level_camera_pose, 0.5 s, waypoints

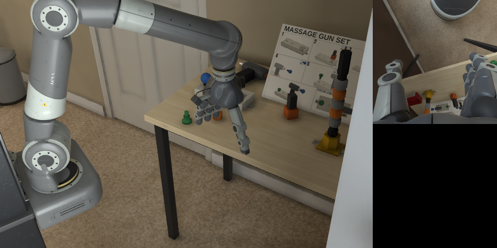R 62 750 996, 0 100 0, -52 0 86, 152, tips 0 -92 176, 30 90 178, 0 90 178, -30 90 178. Base. Camera 992, -4 59 81, 100 6 0
R516688499500600500448500586152t500500500i500500500m500500500r500500500 B500500500

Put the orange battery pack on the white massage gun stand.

R516688500500600500448500586152 B605506563
